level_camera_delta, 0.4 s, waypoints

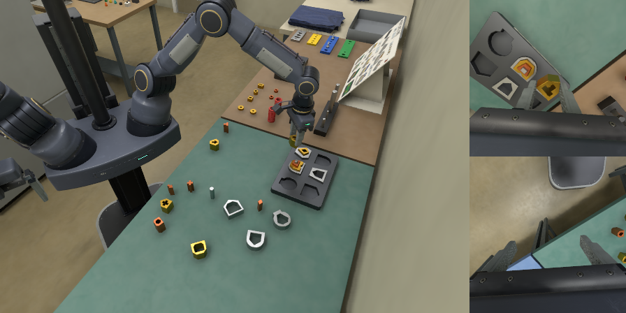R -510 567 379, 0 100 0, 83 0 55, 110. L 206 689 743, -1 100 0, -24 0 97, 39. Base. Camera 807, 0 72 69, 100 1 0

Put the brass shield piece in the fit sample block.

R500500500500500500500 L570509417500489499462 B500500500
